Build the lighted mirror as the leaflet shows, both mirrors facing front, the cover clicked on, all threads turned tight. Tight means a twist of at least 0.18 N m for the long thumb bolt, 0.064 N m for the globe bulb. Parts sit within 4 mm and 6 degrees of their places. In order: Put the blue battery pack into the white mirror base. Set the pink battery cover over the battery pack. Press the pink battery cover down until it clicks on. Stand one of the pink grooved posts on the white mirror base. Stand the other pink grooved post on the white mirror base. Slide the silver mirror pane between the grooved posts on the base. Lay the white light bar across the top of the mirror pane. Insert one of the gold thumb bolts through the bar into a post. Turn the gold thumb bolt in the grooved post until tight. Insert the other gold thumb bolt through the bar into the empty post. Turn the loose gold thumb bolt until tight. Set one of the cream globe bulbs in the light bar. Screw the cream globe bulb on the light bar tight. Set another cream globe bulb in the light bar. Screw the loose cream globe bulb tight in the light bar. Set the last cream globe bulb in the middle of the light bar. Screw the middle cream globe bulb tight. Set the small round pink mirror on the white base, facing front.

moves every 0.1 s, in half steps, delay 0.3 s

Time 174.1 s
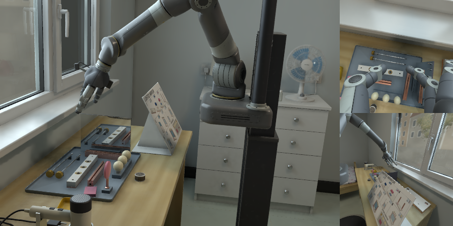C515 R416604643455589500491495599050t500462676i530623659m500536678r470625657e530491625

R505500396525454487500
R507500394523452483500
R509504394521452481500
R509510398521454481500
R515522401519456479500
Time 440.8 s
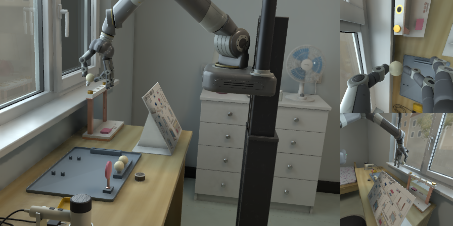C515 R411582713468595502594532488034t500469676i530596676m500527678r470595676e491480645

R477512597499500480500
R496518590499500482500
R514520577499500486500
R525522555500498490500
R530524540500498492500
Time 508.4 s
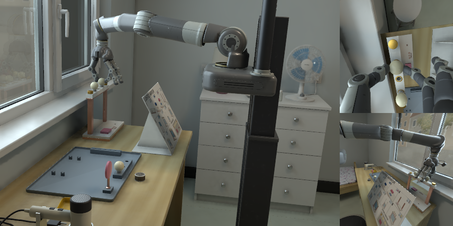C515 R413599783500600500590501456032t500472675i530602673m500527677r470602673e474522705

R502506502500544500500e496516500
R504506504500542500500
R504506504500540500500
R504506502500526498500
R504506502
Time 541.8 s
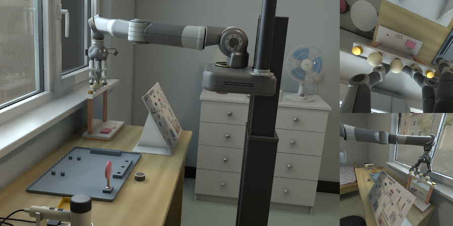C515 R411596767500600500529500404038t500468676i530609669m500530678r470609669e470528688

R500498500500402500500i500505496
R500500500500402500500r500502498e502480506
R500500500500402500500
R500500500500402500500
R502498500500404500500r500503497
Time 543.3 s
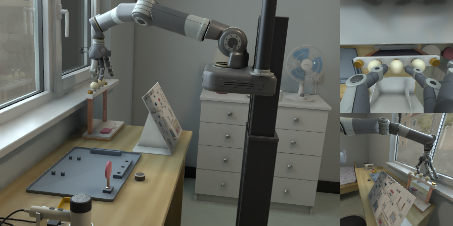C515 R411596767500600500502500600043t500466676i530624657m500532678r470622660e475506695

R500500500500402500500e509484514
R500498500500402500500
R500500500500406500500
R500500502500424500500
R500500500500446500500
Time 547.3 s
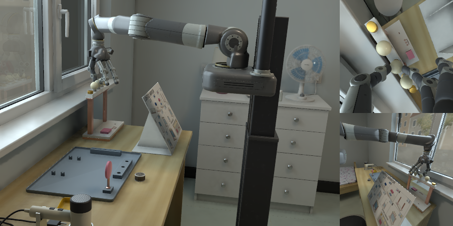C515 R411597768501600501562500422025t500475676i530606670m500524678r470606671e470525688

R500502500500554500500
R500502502500530500500
hold
hold
Rt500503499m500494498
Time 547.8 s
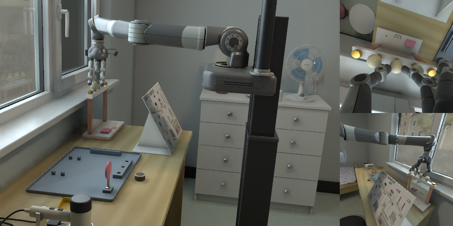C515 R411597767501600500504500400025t500475676i530606670m500523678r470606671e470530688

R502500500t500501500m500498500
R502498500500498500500t500499500m500501500
R500496502500494500500t500498500m500502500
R500496502500476500500t500497500m500504500
R502498502500452500500t500496500m500505500
R502500500500428500500t500492500i500509494m500509500r500509494e500484500
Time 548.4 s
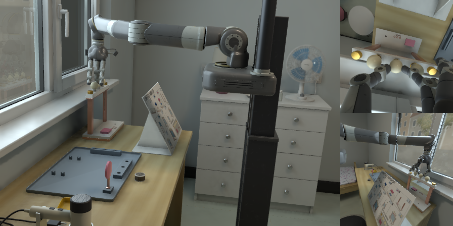C515 R411596767501600500506500400027t500473676i530606670m500524678r470606671e470530688

R500500500500408500500i500513491r500514491
R500498500500400500500i500513491r500514490
R500498500500400500500i500510492r500510492e502478502
R500500500500400500500i500506495r500506495
R500500500500398500500i500504496
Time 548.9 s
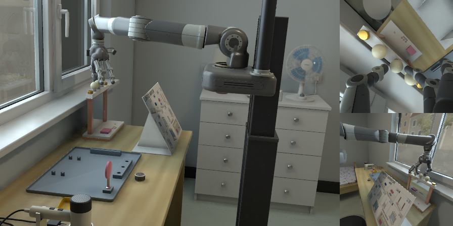C515 R411596768500600500571500429044t500466676i530618663m500533678r470618663e470524688

R500498500500398500500r500502498
R502498500500400500500
R500500500500398500500e506478504
R500500500500396500500i500501500r500504497
R500500500500410500500
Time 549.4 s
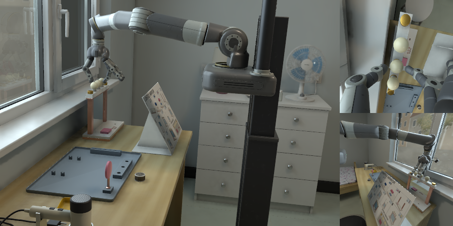C515 R411596768500600500598500519046t500465676i530624657m500534678r470622659e472516690

R500498500500432500500r500503497
R500500498500458500500
R500500498500484500500
R500500500500498500500
hold
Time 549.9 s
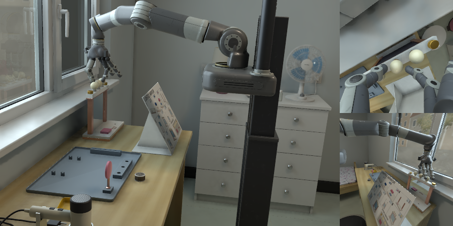C515 R411596767500600500559500581046t500465676i530625657m500534678r470625657e473511692

hold
hold
R500506500
R502512500
R502514500
R500512500
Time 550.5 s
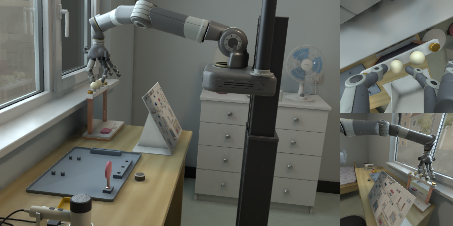C515 R411597767500600500558500581046t500465676i530625657m500534678r470625657e473511692

R500508500
R500506500
hold
hold
hold
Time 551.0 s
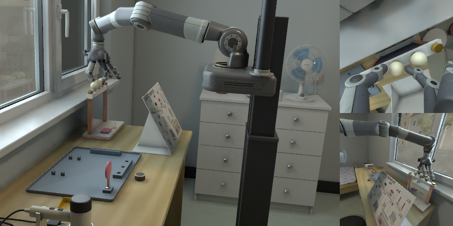C515 R411600767500600500558500581046t500465676i530625657m500534678r470625657e473513692

Rt500505500m500494500
hold
R500500500500502500500t500505500
Rt500505500m500499500
Rt500501500m500498499
R500500500500504500500t500503499i500499501m500493498r500498502
R500500500500524500500t500506498i500495504m500487496r500493506
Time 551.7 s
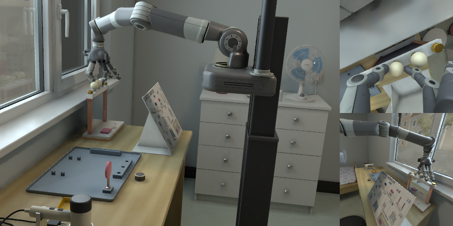C515 R411600768500600500559500581037t500469676i530625657m500530679r470625657e473513692

R500500500500546500500t500508498i500491508m500485496r500493506e497516490
R500500498500572500500t500508498r500492506
R500500498500592500500t500509497i500492506m500486496r500492506
R500500500500602500500i500492506r500492506
R500500500500602500500t500508498i500492506r500492505e495530490
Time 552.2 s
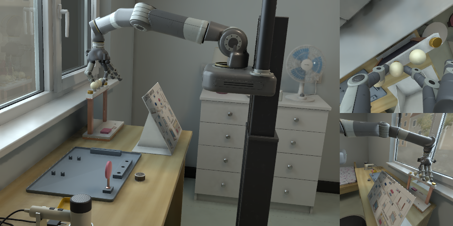C515 R411600768500600500578500563034t500470676i530619662m500528678r470619662e472516691

R500500500500596500500i500492505r500492505
R500500498500588500500i500496502r500492505
R500500498500578500500r500492505
R500502500500568500500i500496502r500492505
R500502504500558498500i500493504r500494503e500522502
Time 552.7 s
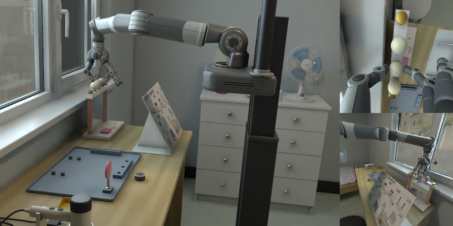C515 R411600768500600500597500475034t500471675i530607671m500528678r470607670e471522689

R502502504500548498500
R502504504500544500500
R502504504500544500500i500497501r500498501
R504504504500544498500
R506504506500542498500
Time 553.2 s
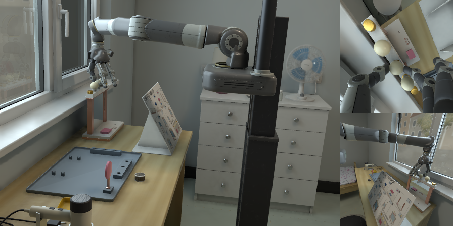C515 R411599767500600500568500427033t500471675i530600674m500527678r470597675e470526688

R506504504500526500500i500497501m500488497r500498500
R506504504
hold
hold
R500500500500500500500
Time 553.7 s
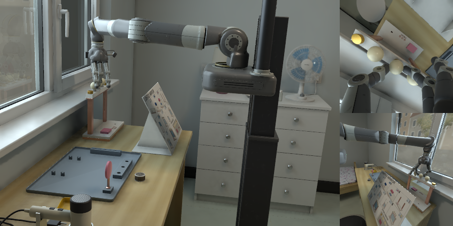C515 R410599767500600500542500409032t500471676i530596676m500526677r470595676e470528688

hold
hold
hold
R500500500
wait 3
R504502502t500506498m500492498
R506502504t500502500m500498500
R506502504500500498500t500499500m500501500
Rt500498500m500502500
R504502504t500497500m500503500
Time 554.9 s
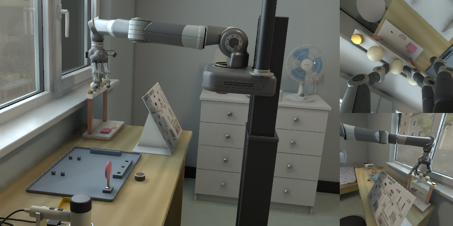C515 R410599767500600500542500409032t500470676i530595676m500526678r470594676e470528688

Rt500495500i500502499m500504500r500502499
Rt500495500i500515492m500505500r500514493
Rt500497500i500520489r500517491
R500496500t500497500i500520488m500504500r500520488
R500480500t500490500i500515489m500511500r500517488
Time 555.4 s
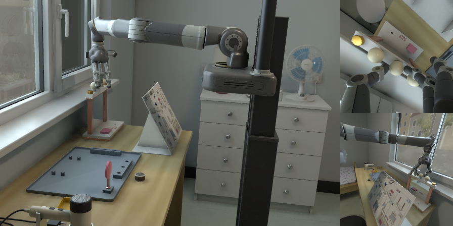C515 R411599768501600500542500409041t500466676i530596675m500531678r470595675e470528689

R500462498t500486500i500510492m500513500r500512491
R500446492500496504500m500511500r500508494
R499440482500492508500i500505496
R496448456501488516500r500502498
R494462428501482522500e503464398
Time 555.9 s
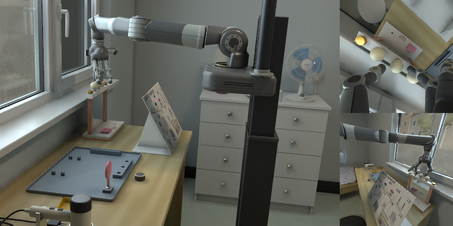C515 R411594767500600500542500409065t500455676i530621660m500544678r470621660e470523687

R491474407503478528500e510466380
R491482399505474530500i500502498r500504496e518466379
R495486398504472532500r500505496e526468385
R495488400506470534500e536470386
R499490398510470535500e542474390
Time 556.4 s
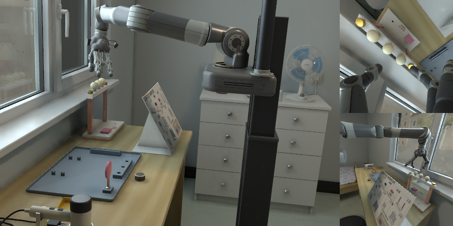C515 R409582750479598500556512418073t500450676i530623658m500547678r470621661e472512660

R503492398512470535500r500501499e547480394
R505494398516468537500e553488399
R509494398518468535500e557498403
R513496399520470533500e561508405
R515498399524470531500e565520407
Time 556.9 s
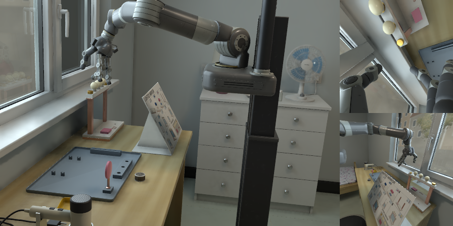C515 R407579721448585499568541439073t500450676i530623659m500547678r470625657e485506630

R519500401527470525500e568530411
R521500401529470521500e574544414
R521500399529470517500e582548416
R523502399531472514500e590552422
R523502399532472508500e593544433
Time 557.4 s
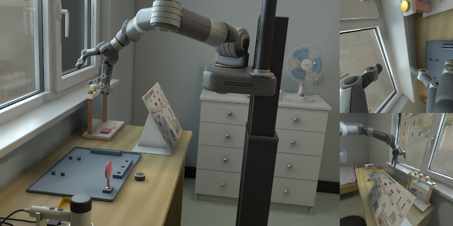C515 R411578693426567498565571473073t500450676i530623659m500547678r470625657e504513604

R523500399532472500500e595532445
R521500401532472492500e590518456
R521500401533470488500e584506466
R523504401531468482500e573490476
R523508401529468473500e559478485
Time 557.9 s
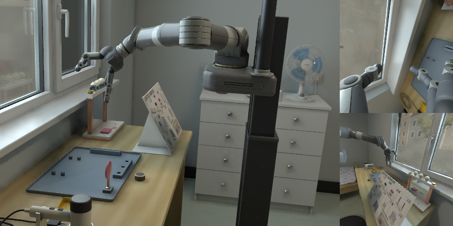C515 R417578665423563496562577514073t500450676i530623659m500547678r470625657e530524586

R525516405526468467500e538470494
R525522407524466463500
R526530413520464459500
R528538417518464457500
R528544425514464455500
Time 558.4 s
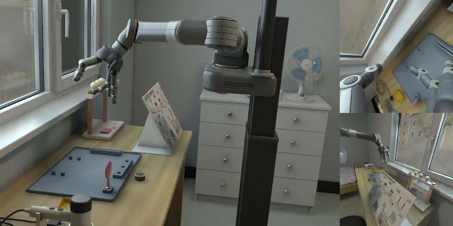C515 R424581637441581495567552554073t500450676i530623659m500547678r470625657e545518582

R529548431510464452500e453472520
R529554437506466452500
R529560439502466452500
R529564441498466452500
R531570443496468452500
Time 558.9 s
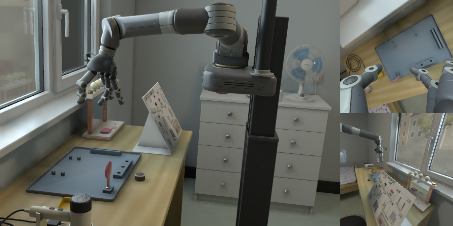C515 R433593616481598495557515581073t500450676i530623659m500547678r470625657e536510586

R533572442492470452500
R535572440490472453500
R533568446490476459500e426552534
R528564451490480465500e436564531
R524556459491484472500
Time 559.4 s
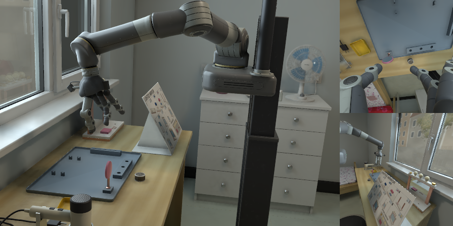C515 R443612599527596495531496595073t500450676i530623659m500547678r470625657e515514595

R520548469491490478500
R513538481493494486500
R508530490495496490500
R504516496
hold
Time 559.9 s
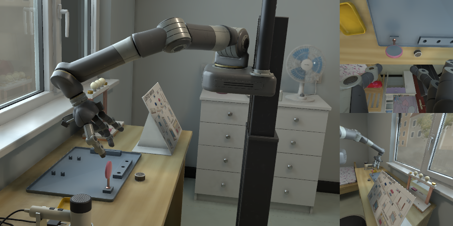C515 R451627588554584495514497599073t500450676i530623659m500547678r470625657e502529602

R500500500
hold
hold
hold
hold
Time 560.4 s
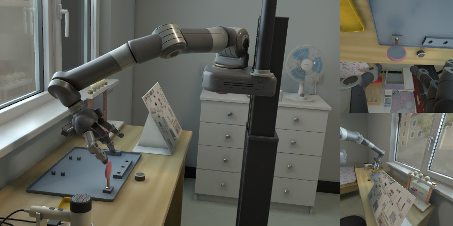C515 R451630587557582495512498599073t500450676i530623659m500547678r470625657e500531604

hold
hold
R500500502
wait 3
R500514502
R500528502
R500536502500498498500
R500538500
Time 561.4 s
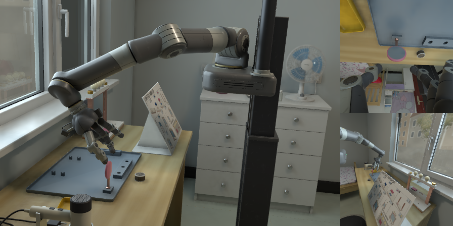C515 R451631587557582495513498599073t500450676i530623659m500547678r470625657e500532604

R500538500
R500532502
R500524502
R500516500
hold
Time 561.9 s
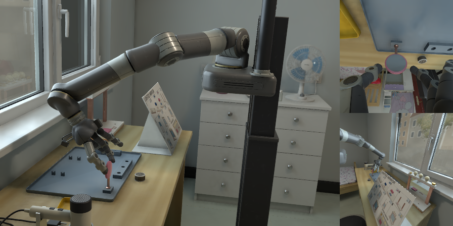C515 R451641587558582495512498599073t500450676i530623659m500547678r470625657e498540606

R500502500
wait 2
Rt500505500i500502498m500495500
R500500500500502500500
Rt500505500m500495500
Rt500505500m500495500
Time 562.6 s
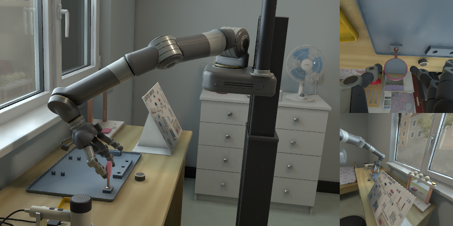C515 R451644587557582495512498599073t500450676i530623659m500547678r470625657e497541607

Rt500505500m500495500
Rt500505500m500495500
Rt500503499m500495499r500499501
R502502500t500510498i500499500m500483496r500496504
R502502500498500502500t500517496i500496503m500472493r500493506
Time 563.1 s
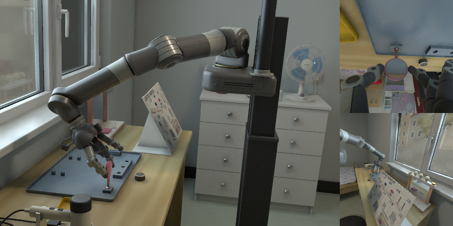C515 R451644587557582495513498599060t500457676i530622660m500541678r470625657e497541607

Rt500520495i500493506m500470491r500491507
R500500500500500500500t500521495i500494504m500470491r500490508
Ri500495503r500494505
Ri500496503r500497502
R500496502i500492505r500498501
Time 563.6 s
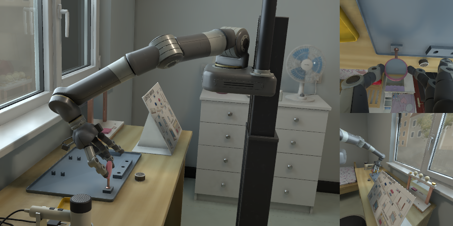C515 R451644587557582494513499599057t500458675i530613667m500539678r470612667e498541606

R500480502500502500500r500498501
R500460502502504502500i500497502r500496502
R499442512506506506500i500497501r500495503e527452473
R501432524507508510500r500495503
R498426540511512513500i500498501r500495503
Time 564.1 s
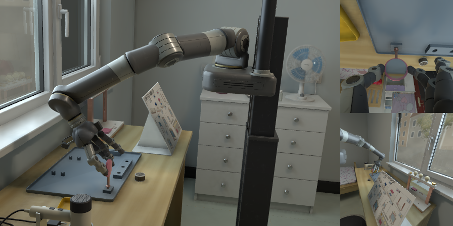C515 R451640587556582494514498599057t500458675i530604672m500538678r470607670e499537605

R495422558513518515500i500496502
R495420568515522519500
R497418570515524521500e555438475
R497416568515526523500i500497501r500499500e559448475
R497416570517528523500
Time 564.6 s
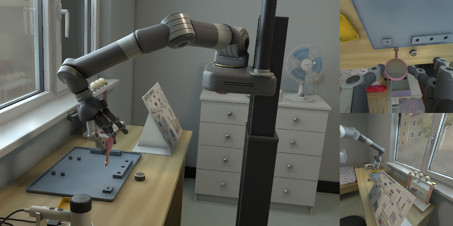C515 R450619600543590495530491595057t500458675i530600674m500538678r470601674e511517597

R496418572515530525500i500497501r500499500
R496420572513532527500i500498501r500497501
R494424576513534527500
R494432580511536527500r500496502e539492486
R494440586509538526500e533502486
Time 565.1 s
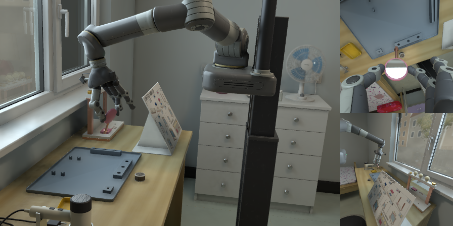C515 R449597620519598498558491581057t500458675i530596676m500538678r470599675e526504592

R493448592507538528500e523506489
R493458596503538528500e510514491
R493468600501540528500e498520494
R493478604499542528500
R493486606497542528500
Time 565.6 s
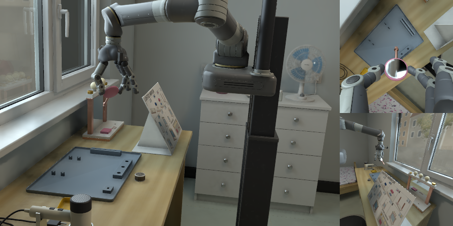C515 R446581644492600501584506555057t500458675i530595676m500538678r470595676e534504588

R493492606495542528500
R493498606493542526500
R493502606489542525500
R491500608487542523500e432518531
R491500608485540521500e424512542
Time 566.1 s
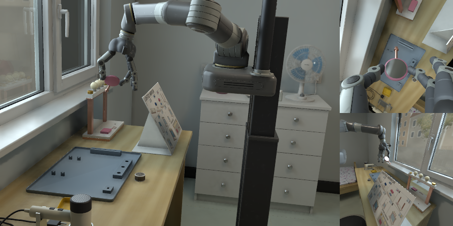C515 R444577673468594505594531516057t500458675i530595676m500538678r470595677e525509591

R491502606483540521500
R493502606481540519500
R493500606481538517500
R491500606479538515500
R491500606479538513500e428496587
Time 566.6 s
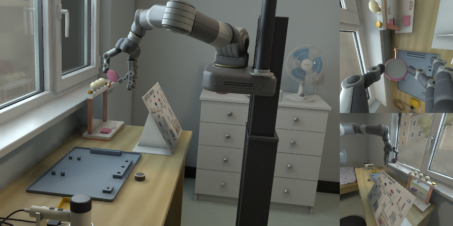C515 R441577703451587506583549474057t500458675i530595676m500538678r470595677e504510605

R491500606477536513500e431498593
R491500606477536511500
R491500608478534509500
R491500606478534507500
R491502606478534507500e461504602
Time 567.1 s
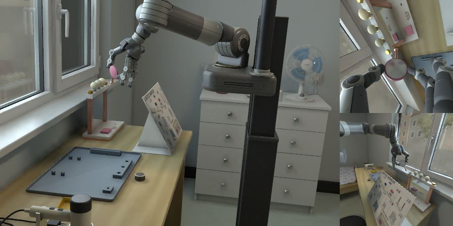C515 R438578732443582507561548437057t500458675i530595676m500538678r470595677e484507630

R489508606478532505500e465514602
R489522602478530503500e469526601
R491536596478530503500e475532597
R492558584480530503500e480546585
R493574570482528503500e484556573
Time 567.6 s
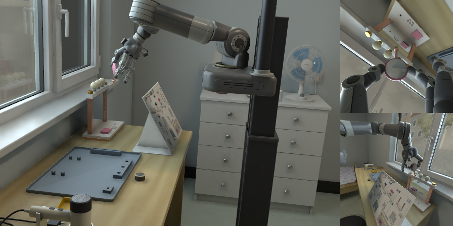C515 R435580762441581507535533412057t500458675i530595676m500538678r470595677e474508660

R496590550482526501500e487566553
R496598534482526501500e492566542
R497606520484524501500e495568528
R500606510486522499500
R500600504488520499500
